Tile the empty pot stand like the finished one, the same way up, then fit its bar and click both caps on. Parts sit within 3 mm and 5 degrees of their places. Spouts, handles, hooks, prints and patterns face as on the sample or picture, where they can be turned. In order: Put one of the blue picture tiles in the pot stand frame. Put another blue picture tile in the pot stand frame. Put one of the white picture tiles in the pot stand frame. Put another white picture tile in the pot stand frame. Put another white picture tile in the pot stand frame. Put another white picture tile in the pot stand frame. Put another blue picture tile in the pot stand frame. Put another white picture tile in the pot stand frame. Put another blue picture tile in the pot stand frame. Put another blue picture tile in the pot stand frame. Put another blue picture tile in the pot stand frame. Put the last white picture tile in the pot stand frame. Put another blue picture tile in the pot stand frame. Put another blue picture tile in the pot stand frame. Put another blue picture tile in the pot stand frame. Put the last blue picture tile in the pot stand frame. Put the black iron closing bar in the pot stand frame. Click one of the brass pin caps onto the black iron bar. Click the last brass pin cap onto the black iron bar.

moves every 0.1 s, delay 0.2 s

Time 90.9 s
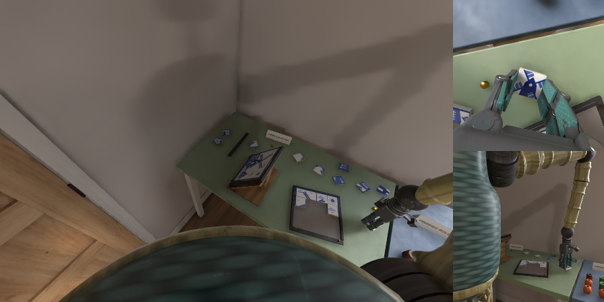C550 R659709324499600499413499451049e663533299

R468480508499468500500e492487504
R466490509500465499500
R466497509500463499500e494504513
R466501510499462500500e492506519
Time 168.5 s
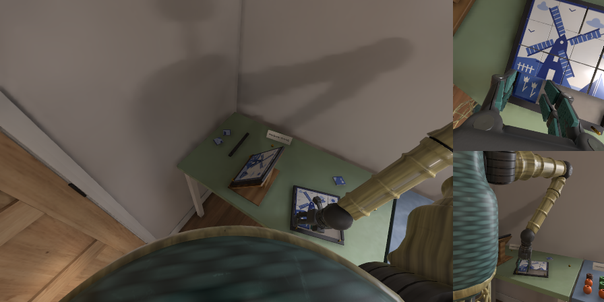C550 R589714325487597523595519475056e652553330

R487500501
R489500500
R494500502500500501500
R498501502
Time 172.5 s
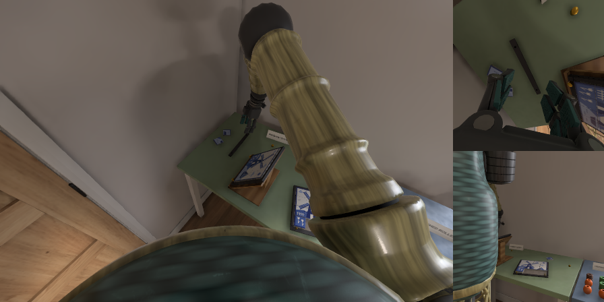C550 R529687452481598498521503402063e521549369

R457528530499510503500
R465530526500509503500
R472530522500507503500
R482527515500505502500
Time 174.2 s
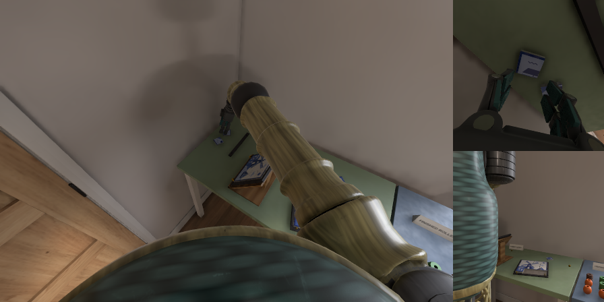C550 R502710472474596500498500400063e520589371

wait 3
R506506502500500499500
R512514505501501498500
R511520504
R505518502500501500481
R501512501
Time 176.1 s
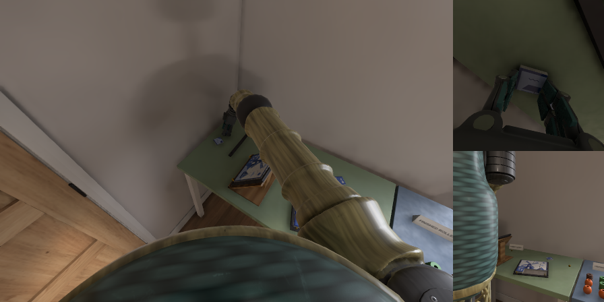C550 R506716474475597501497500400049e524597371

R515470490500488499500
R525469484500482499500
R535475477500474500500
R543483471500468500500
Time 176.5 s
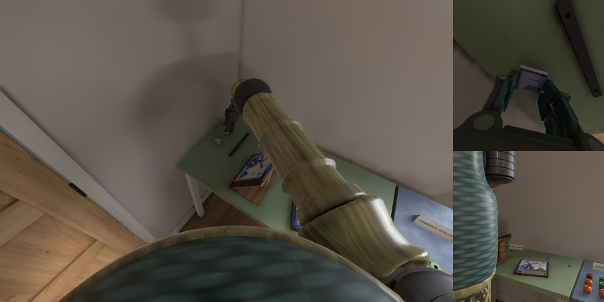C550 R511707471476597498510501400049e522586372

R547492468499464499500
R550497467499462499500
R551500465499461499500
R553499464500461499500
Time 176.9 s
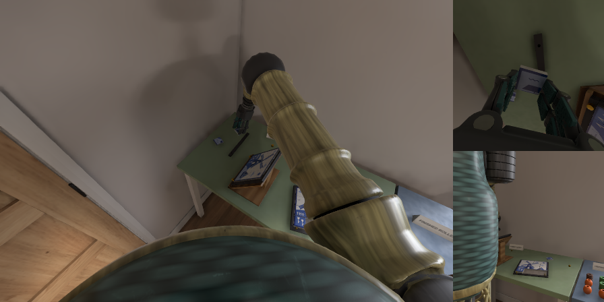C550 R528700458479597487555501416049e527569373

R552500464500462499500e513480500
R551500464500461499500e513481500
R550500464499461498500
R551500464499461498500
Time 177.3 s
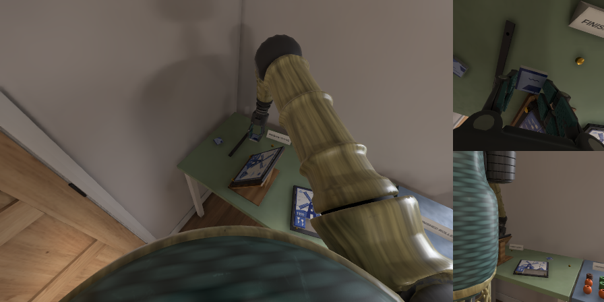C550 R550700442489597478591501459049e535559374

R552500464500461499500
R552500463500461499500
R551499463500461499500
R549500462499461499500
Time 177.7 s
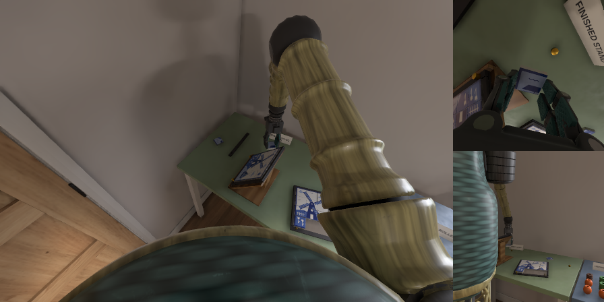C550 R574700424505597476597500523049e545547372

R547500461499461498500
R545500458500461498500
R539499454500461499500
R533500450500461499500
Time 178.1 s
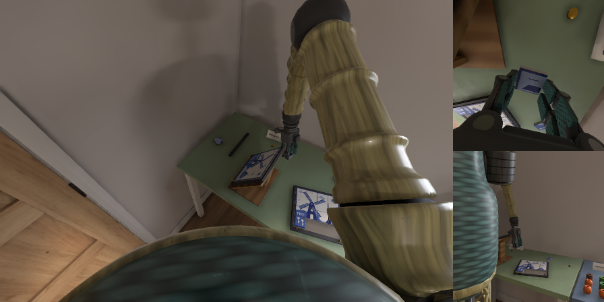C550 R591700409517597482574500567049e552539371

R527500446500462499500
R521500442499462499500
R517499441499462499500
R515500439500462499500
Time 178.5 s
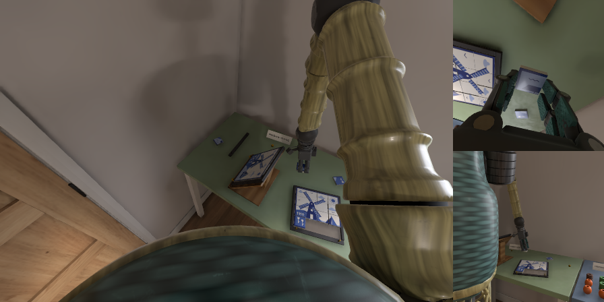C550 R605700384525597496518499598049e561529367

R514500438500462499500e475513505
R513501437499462499500e470526509
R513501437499462499500e470539511
R513502439500462499500e474551513
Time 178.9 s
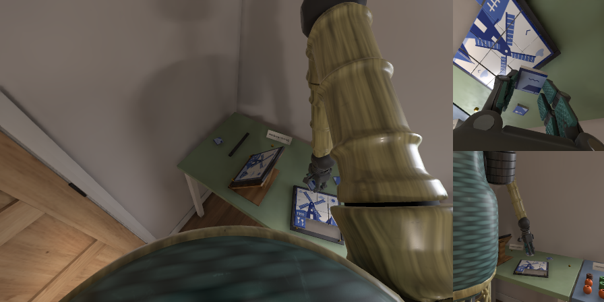C550 R611700357523597510461500592049e552535369

R513503440500462499500e483562513
R513505442500464499500e494569512
R512510448500469500500e505570510
R510514457500474500500e511566506
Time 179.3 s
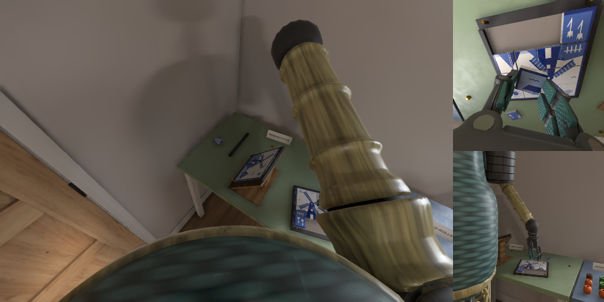C550 R615701334516597520422500562049e544552374

R507516471500481500500
R504515482500488500500
R501510491
R500507496
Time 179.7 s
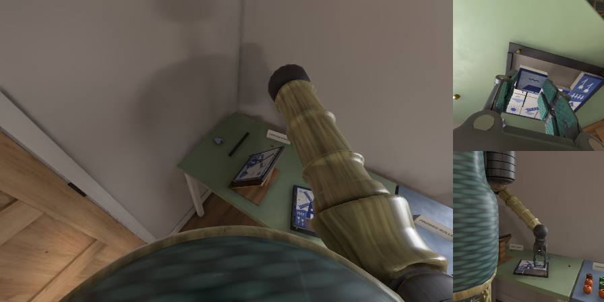C550 R619706317508597524405500531049e548582376

hold
R500501500
hold
hold
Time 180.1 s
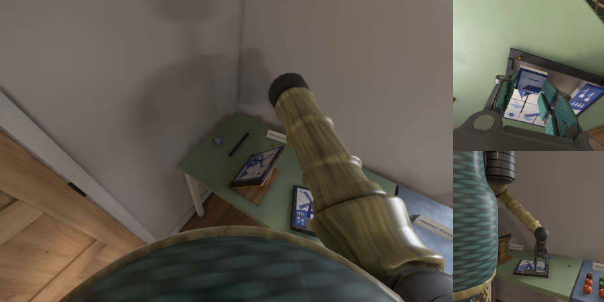C550 R619708316507597525405500530049e549584376

hold
hold
R500500500500499500500
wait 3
R498502499500501499500
R498506498
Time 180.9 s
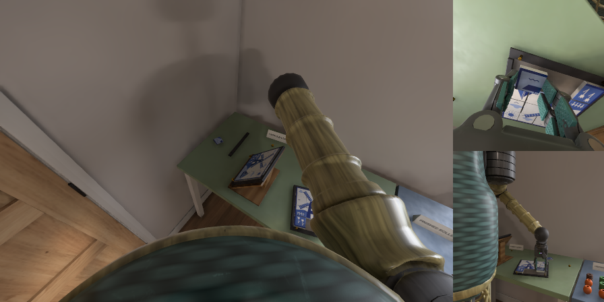C550 R619709316507597525404500529049e548585376

R498508499
R499508501
R500506503
R501504504
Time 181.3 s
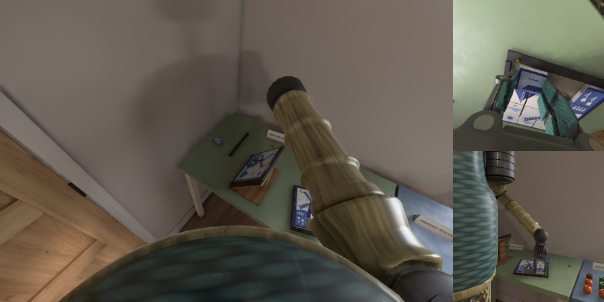C550 R618711316508597524405501530049e548587376

R501502503
R500502501500500500510
R499501499500500500507
hold
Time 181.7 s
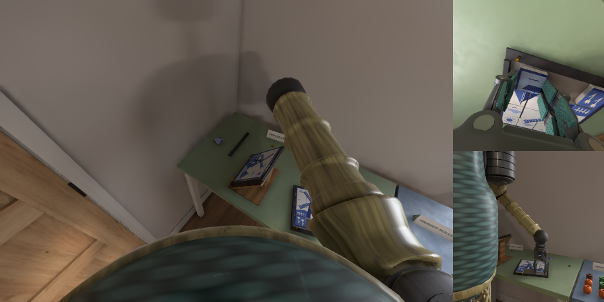C550 R619713317508597524405501530049e548588376

hold
R500499500500501499500
R499498500498502493500
R497497499495503487500e456498495
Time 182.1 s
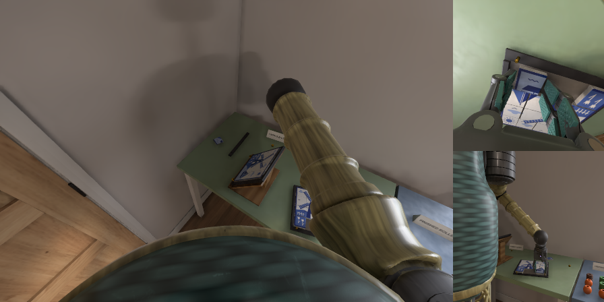C550 R619713317509597524405501530056e547588376

R495498496489503488500
R496499493485502493500
R503501494489501497500
R510501496
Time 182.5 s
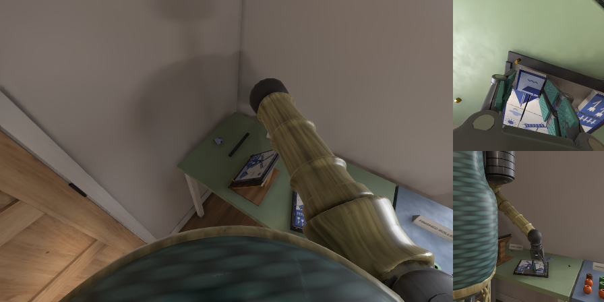C550 R618713316523597513407518532056e535587375

R511500497
R508499498
R504499499
R503499499
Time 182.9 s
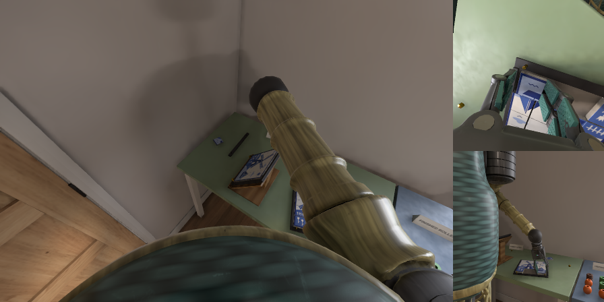C550 R621714314524597506407521531056e534586375

R502500499
R501500499
hold
hold
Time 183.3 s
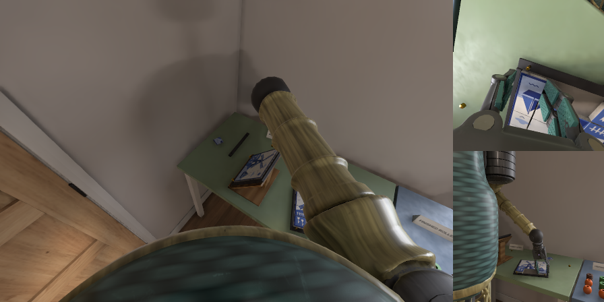C550 R622713314524597506407521531056e535586375

R498499500
R497498501
R497495501
R499492501
R503486506500499500500e506482503
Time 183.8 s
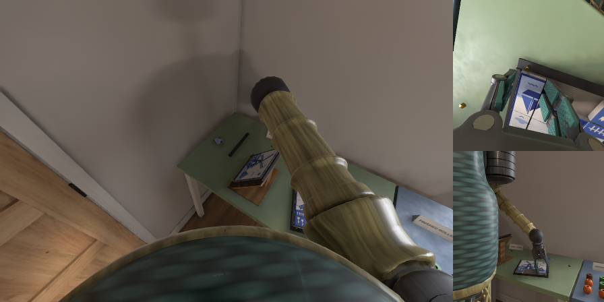C550 R622713314524597506407521531056e535586375

R506481512501498501507e509473503
R511478523502496502500
R516478534502494502500
R520482544503493503500
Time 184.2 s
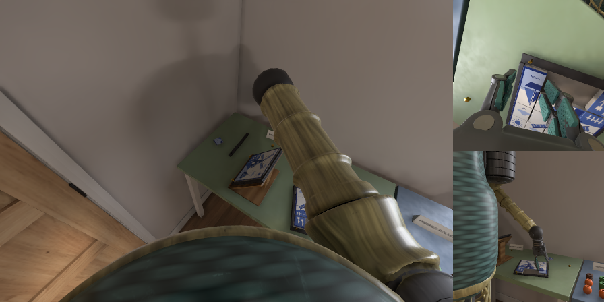C550 R623706318523597508407520530056e538575375

R524488550503492504500
R526494554504491504500
R526497556504490504500e528483500
R525499556504490504500
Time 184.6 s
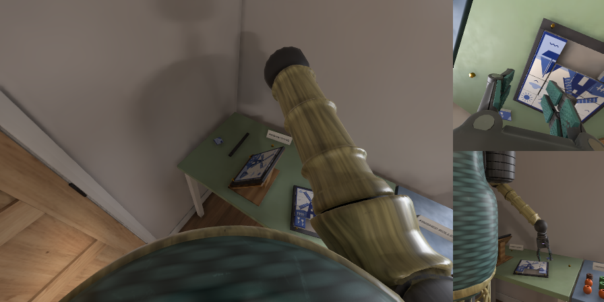C550 R631700334518598513403515521063e544565376

R525499556504491504500
R525502555504491505500
R524505552503491504500
R521510545503492504500
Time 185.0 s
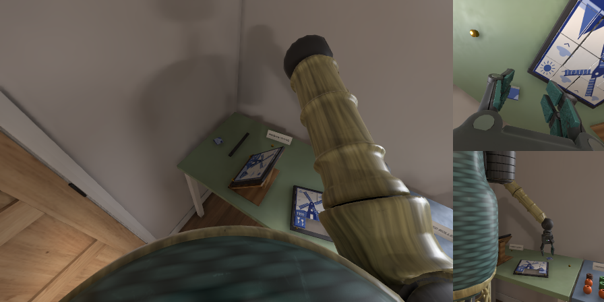C550 R643700358509598520401508508063e556559375

R516513537503493503500
R510515525502496502500
R506515514502498501500
R502511506
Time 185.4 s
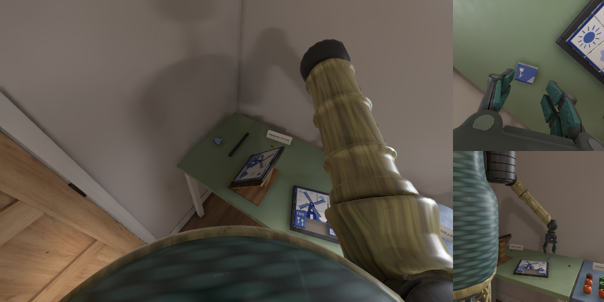C550 R653705379500597525400501495063e568565375

R500506501
R499503499
R499501499
hold
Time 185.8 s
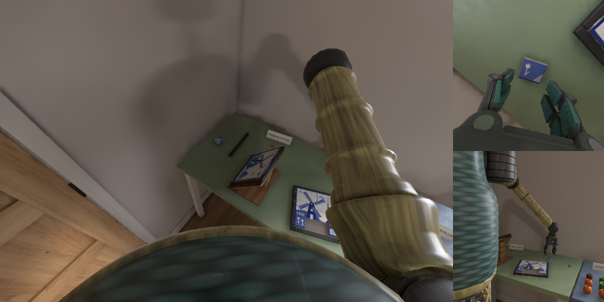C550 R654709382499597526400500494063e570568375

hold
hold
hold
R499499500
hold
R499499500
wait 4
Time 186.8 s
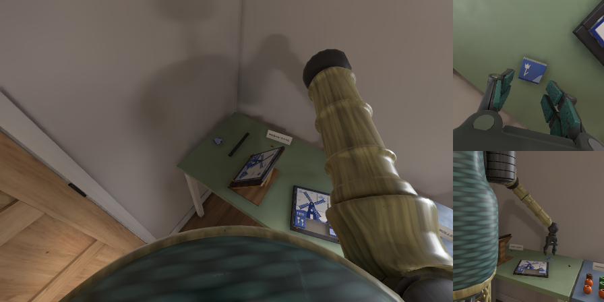C550 R654709382499597526400500494063e570568376

hold
R499508498499501500500
R499515496
R499518497500501501500
R500516499500501501481
R500510499
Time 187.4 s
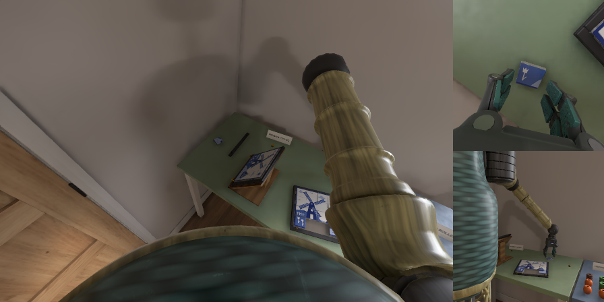C550 R654715381498597525400500495063e571572376

R500502500
hold
hold
hold
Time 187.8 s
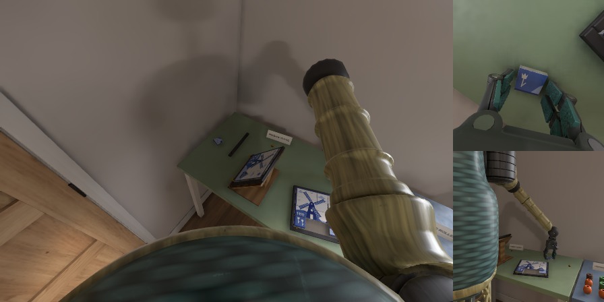C550 R654717381498597525400499496061e572574376

hold
hold
R500500500500500499494
hold
R499500499500500500500
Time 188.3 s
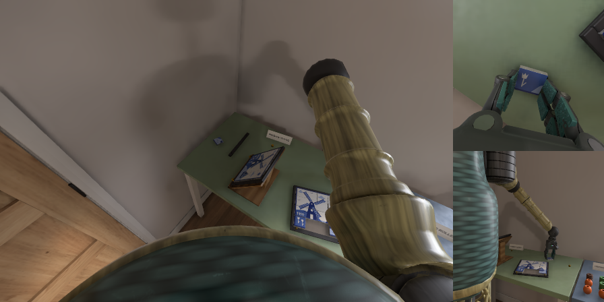C550 R654717381499597525400500495049e572574376

hold
hold
R500496500
R500491500
R498483498500503500500
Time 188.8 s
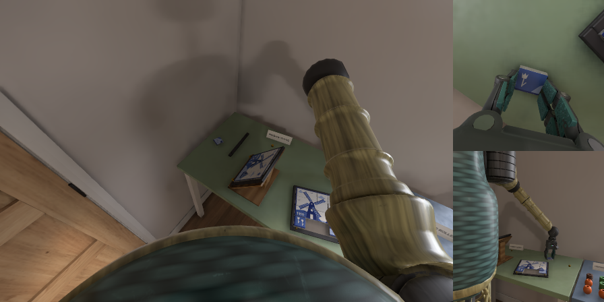C550 R654717381498597525400499496049e572574376

R495475495500508500500e494474499
R492470490500515500500
R488469485500522500500
R484476480500529500500
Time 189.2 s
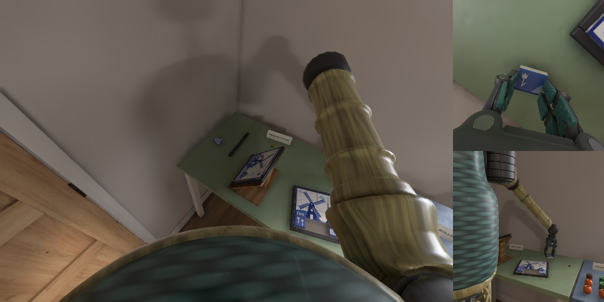C550 R653709379501597525400500504049e569564375

R480484478500534500500
R479492476500538500500
R478497475499540500500
R478499475499540501500
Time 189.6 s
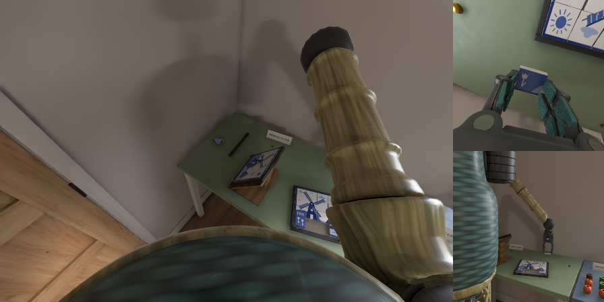C550 R646700371512597523412500547049e561551374

R479499475500539501500e505475493
R479500475500539500500e509475493
R479500475500540500500
R479499476500540501500
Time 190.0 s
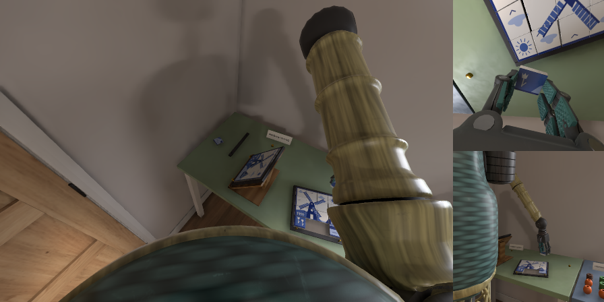C550 R636700360523597512454499589049e561541371

R479500476500539501500
R480500475499539501500
R480500476499539500500
R480500476500539500500
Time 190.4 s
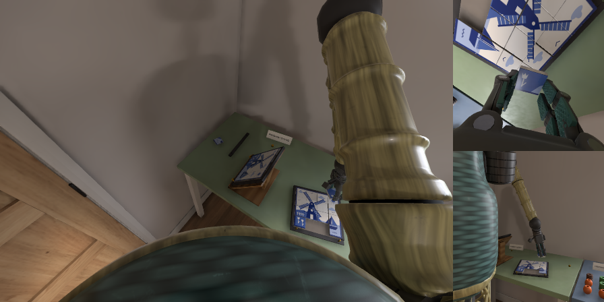C550 R628700351526597500504499600049e566535369

R480499476500540501500
R481499475500540501500
R482500476500539501500
R482501475500539501500
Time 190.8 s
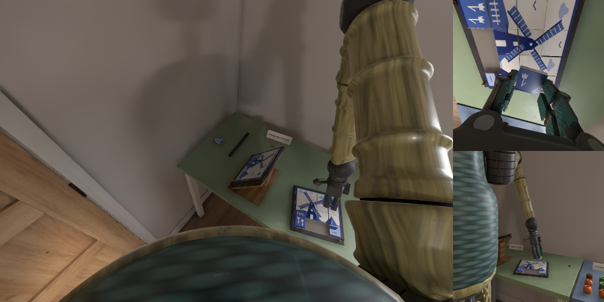C550 R618700339520597483566500575049e580528364

R481500475500539501500
R481501475500539500500
R482504475500538500500
R484508478500534501500
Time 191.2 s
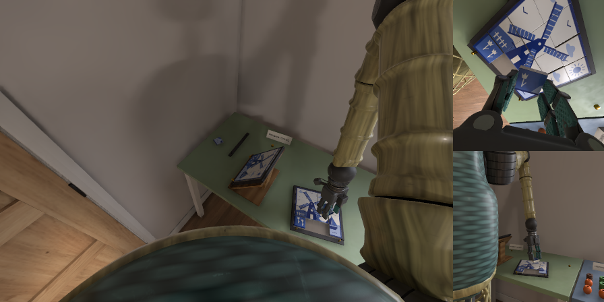C550 R611700330509597475594500533049e590526361

R487512482500528501500
R491514486500520501500
R494514491500512500500
R497511496500506500500
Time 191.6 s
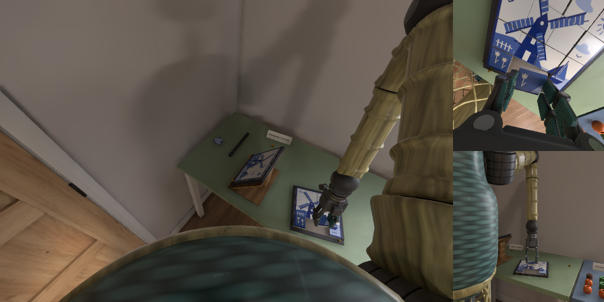C550 R603704320495596474598500479049e607531357

R498507499
R499502499500501500500
R500500499
hold
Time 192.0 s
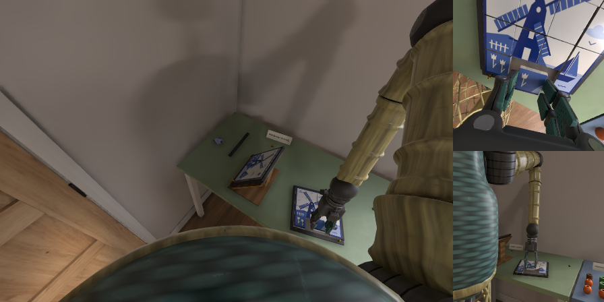C550 R602708318492596474596500471049e610535357

hold
hold
hold
hold
R497506500500499501500
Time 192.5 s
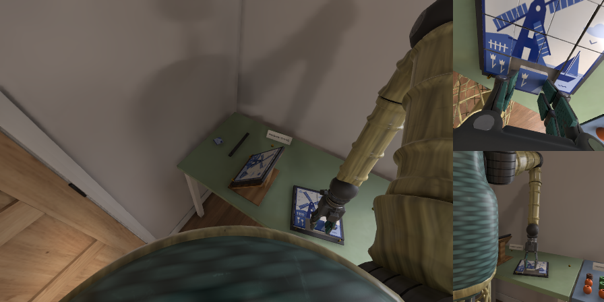C550 R602708318492596474596500471049e611535357

R494511499
R496512500
R499508502
R500505503
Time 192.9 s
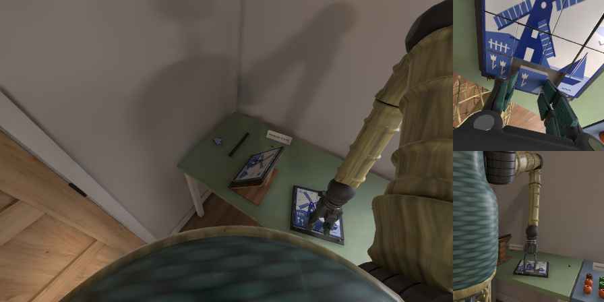C550 R601712318492596474596501472049e611538358

R500504503
R500503502
R500502501500500500510
R500501500500500500507
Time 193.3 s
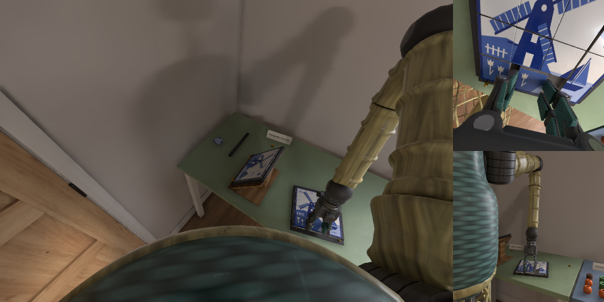C550 R601714319492596474596501471049e611541359

hold
hold
R499499500501500501500
R501498500502502506500
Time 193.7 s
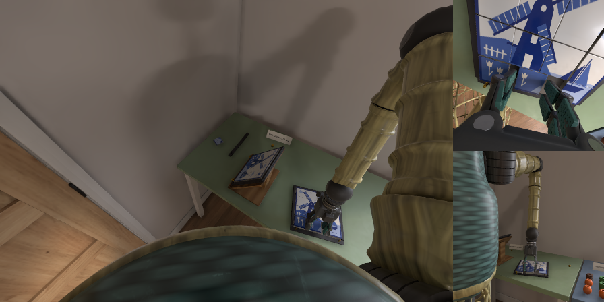C550 R601715319492596474596501471056e611542359

R503496500503503511500
R504497500507503512500
R503499501514503508500
R498500502514502503500
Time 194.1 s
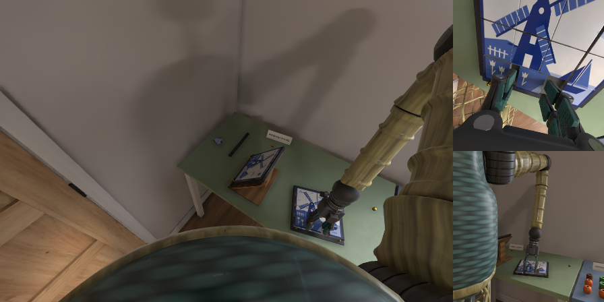C550 R602714320481596478594512469056e624540351

R492500503
R489499503502500500500
R489499503
R491499502
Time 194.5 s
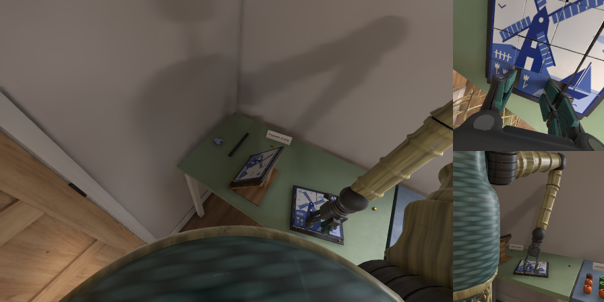C550 R599714321476597493593521469056e642542336

R495500501
R498500500
hold
hold
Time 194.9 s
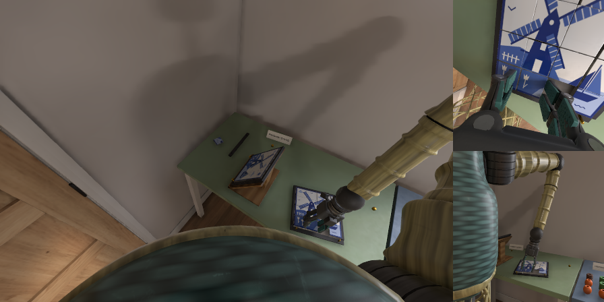C550 R597714322476597493593521470056e641542338

R500499499
R502498499
R502495500
R501491501
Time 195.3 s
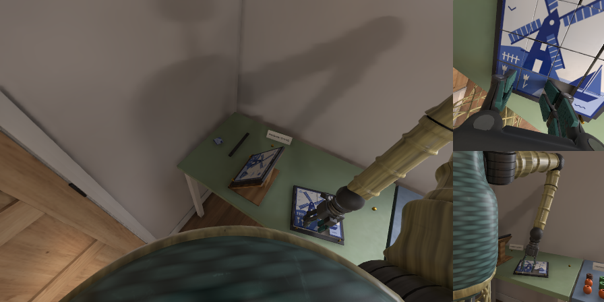C550 R598714322476597493593521469056e642542338

R497482503
R493473506500498499507
R487464514501497499500
R481458521502496498500
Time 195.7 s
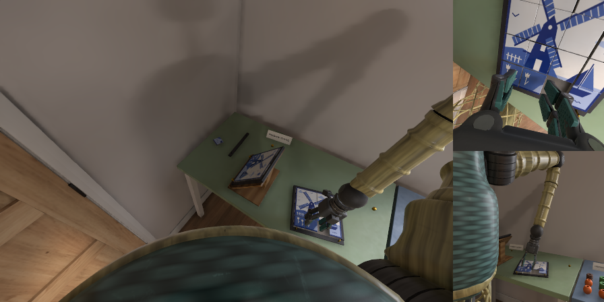C550 R597706323476597493593521471060e638534337

R475456529502495498500
R470456534502493498500
R467457537503493498500
R466459539503493498500
